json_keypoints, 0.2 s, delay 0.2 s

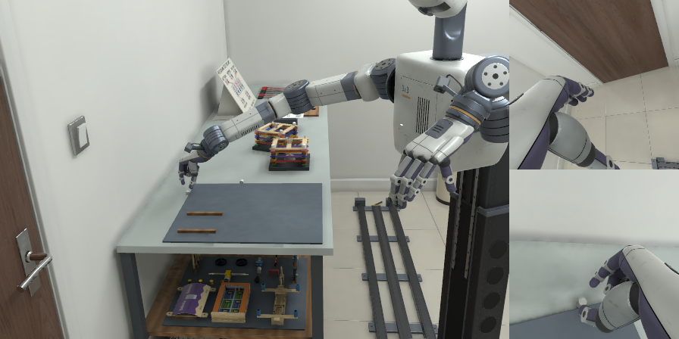R 651 -613 45, 21 0 -98, 48 -87 10, 16, tips 15 24 125, 15 67 125, 6 43 73, -10 40 65, -21 39 59. L 374 388 368, 0 0 -100, -100 0 0, 96, tips 15 12 123, 21 -106 124, 4 -106 125, -13 -107 122, -28 -104 102. Base. Camera 898 1110 761, -26 -89 -37, -95 30 -6
{"right": {"points": [625.6, -613.5, 162.3, 642.0, -597.4, 43.2, 659.3, -629.0, 46.8], "thumb": [15.2, 24.2, 124.6], "index": [15.4, 67.4, 125.4], "middle": [5.9, 43.4, 73.4], "ring": [-10.0, 40.2, 65.3], "little": [-21.0, 39.1, 59.3]}, "left": {"points": [374.0, 388.1, 487.7, 316.0, 388.1, 367.7, 432.0, 388.1, 367.7], "thumb": [15.1, 12.0, 123.1], "index": [21.1, -105.7, 124.2], "middle": [4.0, -106.2, 125.3], "ring": [-12.5, -106.9, 121.5], "little": [-28.1, -104.4, 102.2]}, "base": [0.0, 0.0, 0.000]}

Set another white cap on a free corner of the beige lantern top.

{"right": {"points": [618.1, -607.0, 160.4, 647.1, -596.9, 43.2, 652.6, -629.3, 46.5], "thumb": [15.2, 27.0, 124.6], "index": [15.3, 67.4, 125.5], "middle": [6.5, 43.4, 74.7], "ring": [-10.0, 40.5, 66.6], "little": [-21.3, 39.1, 60.0]}}
